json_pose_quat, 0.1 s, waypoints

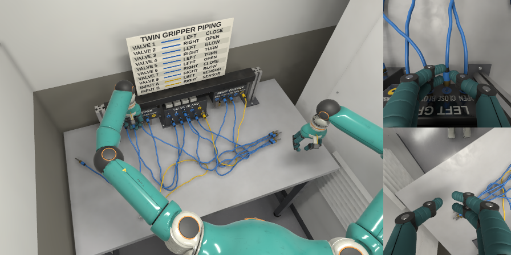R 498 -183 203, -1 0 -100, 1 100 0, 15, tips 0 -16 146, 12 16 146, -12 16 147. L 537 538 133, -2 0 -100, -42 91 1, 6, tips 0 12 145, 12 -10 146, -12 -12 146. Base. Camera -127 199 1128, 57 7 -82, 14 -99 2
{"right": {"position": [0.498, -0.183, 0.203], "rotation": [0.005, -0.005, -1.000, 0.000], "gripper": 0.015, "thumb": [0.000, -0.016, 0.146], "index": [0.012, 0.016, 0.146], "middle": [-0.012, 0.016, 0.147]}, "left": {"position": [0.537, 0.538, 0.133], "rotation": [0.010, 0.214, -0.977, -0.004], "gripper": 0.006, "thumb": [0.000, 0.012, 0.145], "index": [0.012, -0.010, 0.146], "middle": [-0.012, -0.012, 0.146]}, "base": [0.000, 0.000, 0.000]}

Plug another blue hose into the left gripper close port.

{"right": {"position": [0.500, -0.182, 0.202], "rotation": [0.007, -0.010, -1.000, -0.001], "gripper": 0.016, "thumb": [0.000, -0.017, 0.146], "index": [0.012, 0.016, 0.147]}, "left": {"position": [0.550, 0.546, 0.131], "rotation": [0.006, 0.214, -0.977, -0.007], "gripper": 0.000, "thumb": [0.000, -0.014, 0.130], "index": [0.012, 0.010, 0.136], "middle": [-0.012, 0.009, 0.136]}}
